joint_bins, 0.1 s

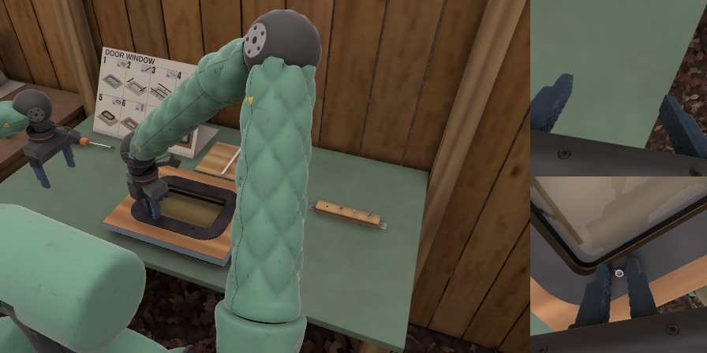R joints 142 3 -133 115 -42 46 103, 585 109 68, 0 0 -100, -52 -85 0, 17. L joints 112 70 -99 118 -79 96 -54, 643 395 121, 0 0 -100, -98 22 0, 88. Torso joints 490. Base. Camera -175 -299 870, 76 11 -64, 14 -99 1

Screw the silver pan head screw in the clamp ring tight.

122 133 134 128 118 135 97 39 128 128 128 128 128 128 128 204 128 128 128 128
